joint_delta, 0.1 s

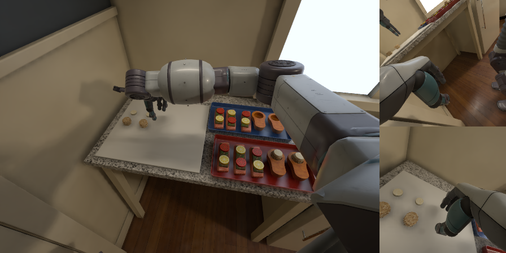R joints 84 36 -87 98 41 -98 106, 735 -153 1005, 0 -1 -100, 71 -70 1, 50, tips 21 23 153, 30 93 155, 6 93 154. L joints -29 29 8 130 60 -65 -55, 271 244 787, 5 -6 -100, -49 87 -8, 35, tips 22 -30 153, 30 -85 155, 6 -86 154. Torso joints 560. Base. Head -25 46. Camera 113 -34 1541, 63 -29 -72, -42 -91 0

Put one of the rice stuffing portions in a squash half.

R506456493462491557433501t500500500i500500500m500500500 L499500500499501500499499t500500500i501499499m500500500 E500500
